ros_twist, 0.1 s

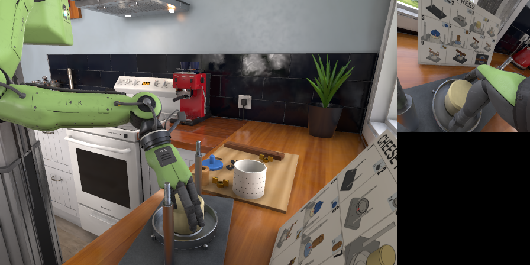R 408 -468 76, 18 4 -98, 19 -98 -1, 96, tips 15 -13 123, 24 106 124, 6 106 126, -10 40 66. Base. Camera 323 -895 373, 25 92 -29, 97 -26 1

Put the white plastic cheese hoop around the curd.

twist: {linear: {x: 0.002, y: 0.003, z: 0.069}, angular: {x: 0.00, y: 0.00, z: -0.31}}
gripper: {position: 0.096}
thumb: {thumb_x: 0.000, thumb_y: 0.000, thumb_z: 0.000}
index: {index_x: 0.000, index_y: 0.000, index_z: 0.000}
middle: {middle_x: 0.000, middle_y: 0.000, middle_z: 0.000}
ring: {ring_x: 0.000, ring_y: 0.000, ring_z: 0.000}
cmd_vel: {linear: {x: 0.000, y: 0.000}, angular: {z: 0.00}}
